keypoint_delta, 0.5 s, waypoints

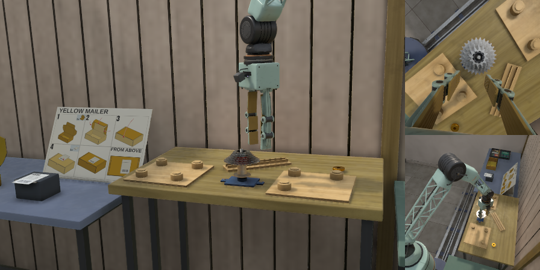R 167 326 1421, 0 100 0, -39 0 92, 68. Base. Camera 463, -1 21 98, 100 4 0

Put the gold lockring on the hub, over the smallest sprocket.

R682539544491501515510500489 B500500500
